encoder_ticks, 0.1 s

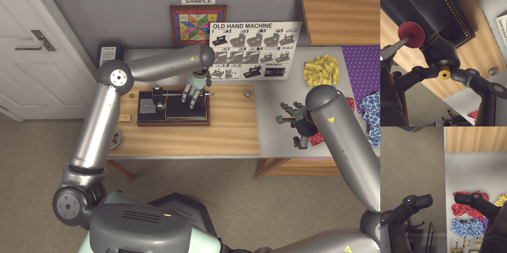R joints 142 33 -133 95 -77 40 113, 544 -270 378, 0 0 -100, 89 45 0, 30, tips 0 -25 129, 23 102 129, 0 23 131, -23 103 129. L joints 113 10 -126 69 -68 33 -49, 644 115 218, -1 -1 -100, 96 -30 0, 14, tips 0 18 129, 23 -78 145, 0 -14 130, -23 -78 145. Torso joints 759. Base. Camera 154 -66 1199, 31 14 -94, 40 -92 -1
3659,2421,535,3125,1166,2506,3338,30,0,-25,129,23,102,129,0,23,131,-23,103,129,3332,2165,613,2833,1279,2418,1488,14,0,18,129,23,-78,145,0,-14,130,-23,-78,145,759,0,0,2048

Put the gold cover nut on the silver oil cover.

3660,2422,535,3126,1166,2506,3338,31,0,-25,129,23,103,129,0,23,131,-23,103,129,3305,2178,672,2816,1225,2377,1723,16,0,19,129,23,-78,145,0,-15,130,-23,-78,145,759,0,0,2048
